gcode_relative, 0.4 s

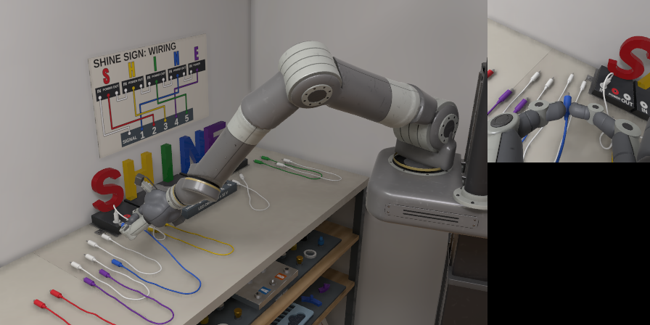R 759 204 106, 81 -5 -58, 7 -98 18, 4, tips 0 -17 159, 30 126 155, 0 11 162, -30 128 153. Base. Camera 57 1248 804, 31 -86 -40, -94 -34 -1

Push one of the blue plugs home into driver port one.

G91 G1 X-7.9 Y-36.3 Z74.8 A0.9 B12.0 C-13.0 S0.0
